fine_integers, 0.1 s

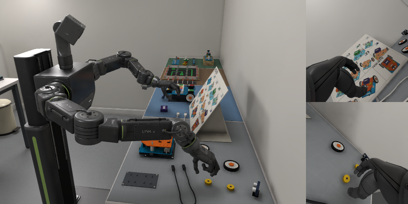R 700 -307 62, 1 0 -100, 100 0 1, 38, tips 13 14 104, 20 65 106, 5 65 105, -8 34 56, -18 33 51. L 542 221 146, 57 -10 -81, -80 13 -58, 43, tips 13 -12 104, 20 -67 105, 5 -68 105, -8 -34 55, -18 -33 50. Base. Camera 644 -1075 645, -15 91 -38, 99 16 -1
69990,-30733,6158,22161,22132,118,3771,1271,1421,10422,1978,6450,10558,506,6452,10549,-840,3363,5582,-1815,3270,5052,54239,22113,14625,-17254,20384,-6565,4339,1291,-1150,10430,1986,-6728,10510,493,-6771,10503,-840,-3386,5546,-1783,-3281,4992,0,0,0

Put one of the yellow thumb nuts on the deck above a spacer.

70778,-30295,4783,22069,22233,107,3793,1259,1339,10453,1974,6451,10560,503,6471,10554,-846,3365,5596,-1789,3294,5080,54243,22121,14609,-17257,20389,-6565,4376,1305,-1124,10430,1983,-6747,10511,490,-6790,10507,-846,-3392,5590,-1716,-3238,4998,6,2,-1
